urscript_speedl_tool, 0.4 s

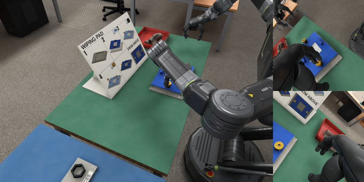R 326 559 998, 0 100 0, -91 -1 41, 55, tips 15 11 124, 24 82 125, 6 82 125, -10 40 66, -21 39 60. L 155 569 632, -1 100 0, -61 0 -80, 56, tips 15 -11 124, 24 -82 125, 6 -82 125, -10 -40 66, -21 -39 59. Base. Camera 720, 0 71 71, 100 0 0

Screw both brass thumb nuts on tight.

speedl(in_tool([0.001, 0.000, 0.000, 0.00, 0.00, 0.00]), a=5) # right
rq_move(108) # right
set_thumb([0.000, 0.000, 0.000]) # right
set_index([0.000, 0.000, 0.000]) # right
set_middle([0.000, 0.000, 0.000]) # right
set_ring([0.000, 0.000, 0.000]) # right
set_little([0.000, 0.000, 0.000]) # right
speedl(in_tool([0.015, 0.030, -0.018, 0.00, 0.00, -0.33]), a=5) # left
rq_move(107) # left
set_thumb([0.000, 0.000, 0.000]) # left
set_index([0.000, 0.000, 0.000]) # left
set_middle([0.000, 0.000, 0.000]) # left
set_ring([0.000, 0.000, 0.000]) # left
set_little([0.000, 0.000, 0.000]) # left
set_base([0.000, 0.000, 0.000])
